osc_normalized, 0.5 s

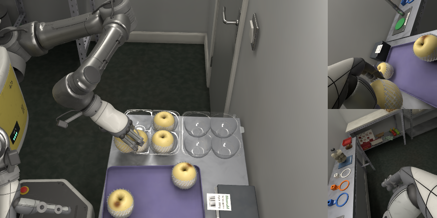R 356 -472 272, 76 -13 -64, -45 -82 -36, 104, tips 9 -10 133, 25 112 135, 7 113 135, -11 113 131. L 481 -101 142, 25 28 -93, -83 55 -5, 72, tips 11 -6 134, 26 -94 136, 7 -96 136, -11 -45 62. Base. Camera 580 -837 1023, 2 70 -71, 100 -2 0

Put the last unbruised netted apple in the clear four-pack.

[0.000, 0.000, 0.000, 0.000, 0.000, 0.000, -1.00, 0.000, 0.000, 0.000, 0.000, 0.000, 0.000, 0.000, 0.000, 0.000, 0.000, 0.000, 0.000, 0.138, 0.714, -0.021, -0.011, -0.001, -0.007, -0.11, 0.000, 0.000, 0.000, 0.000, 0.000, 0.000, 0.000, 0.000, 0.000, 0.000, -0.009, -0.012, 0.000, 0.000, 0.000]
